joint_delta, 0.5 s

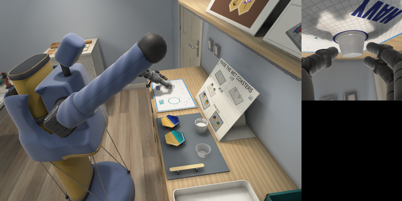R joints 125 0 -101 126 -62 -30 102, 603 301 50, 64 46 -62, -49 86 14, 52, tips 0 -38 177, 15 37 178, -15 36 178. Torso joints 461. Base. Camera 574 -976 746, -7 83 -55, 100 2 -8

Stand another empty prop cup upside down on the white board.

R562566511521485602334556t500472500i500527500m500529500 B500500500
